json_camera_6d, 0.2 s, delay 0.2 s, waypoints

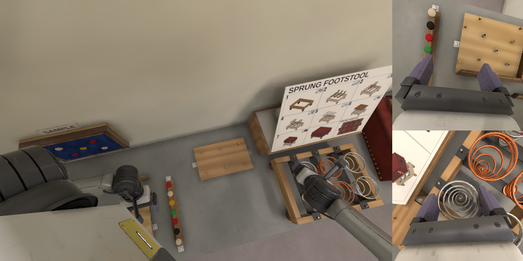R 432 159 692, 34 -19 92, 83 52 -19, 82. L -198 299 672, 14 81 58, -97 23 -8, 94. Base. Camera 873, 0 -35 -94
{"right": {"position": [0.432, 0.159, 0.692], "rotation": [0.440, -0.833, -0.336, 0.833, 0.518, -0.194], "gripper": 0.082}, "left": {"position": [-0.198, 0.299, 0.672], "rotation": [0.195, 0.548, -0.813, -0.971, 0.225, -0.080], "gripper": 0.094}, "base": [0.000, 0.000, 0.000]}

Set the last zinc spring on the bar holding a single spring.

{"right": {"position": [0.431, 0.159, 0.693], "rotation": [0.441, -0.833, -0.334, 0.833, 0.519, -0.195], "gripper": 0.094}, "left": {"position": [-0.198, 0.299, 0.672], "rotation": [0.204, 0.545, -0.813, -0.968, 0.237, -0.083], "gripper": 0.094}, "base": [0.000, 0.000, 0.000]}
